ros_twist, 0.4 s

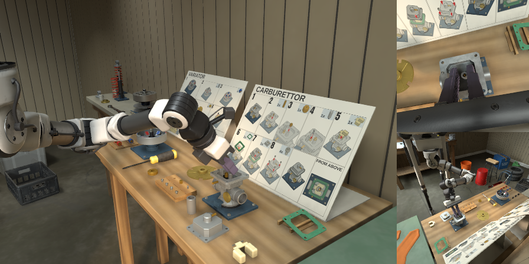R 740 0 112, 62 7 -79, 11 -99 0, 15. Base. Camera 341 -644 462, 41 85 -32, 90 -44 -3

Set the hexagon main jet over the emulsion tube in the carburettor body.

twist: {linear: {x: -0.046, y: 0.102, z: 0.062}, angular: {x: -0.12, y: 0.45, z: 0.73}}
gripper: {position: 0.022}
cmd_vel: {linear: {x: 0.000, y: 0.000}, angular: {z: 0.000}}
